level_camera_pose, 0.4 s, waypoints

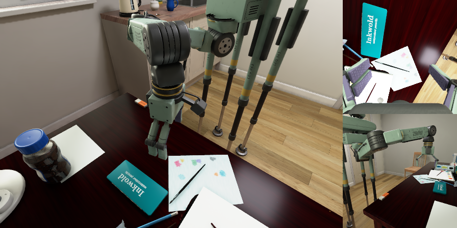R -10 351 312, 0 100 1, 40 -1 92, 120. Camera 491, -1 65 76, 100 1 0
R497588328500600501540499592120

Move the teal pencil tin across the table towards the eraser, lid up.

R472607311500600500560500580120
